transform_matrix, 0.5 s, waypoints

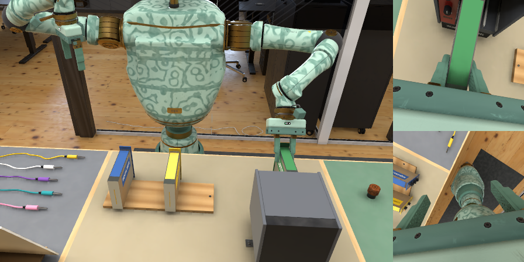R 299 -305 354, 0 -1 -100, -76 -64 0, 110. L 498 370 138, 59 -1 -81, -2 -100 0, 32. Base. Camera 1268 129 757, -82 -3 -56, -4 100 1
right matrix: 0.645 -0.765 0.004 0.299 -0.765 -0.645 -0.008 -0.305 0.008 0.002 -1.000 0.354; gripper: 0.110
left matrix: 0.810 -0.017 0.586 0.498 -0.012 -1.000 -0.012 0.370 0.586 0.003 -0.810 0.138; gripper: 0.032
base: 0.000 0.000 0.000

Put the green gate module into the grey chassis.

right matrix: 0.644 -0.765 0.004 0.297 -0.765 -0.644 -0.007 -0.306 0.008 0.001 -1.000 0.354
left matrix: 0.842 -0.016 0.540 0.520 -0.013 -1.000 -0.008 0.370 0.540 0.000 -0.842 0.143; gripper: 0.001
base: 0.000 0.000 0.001
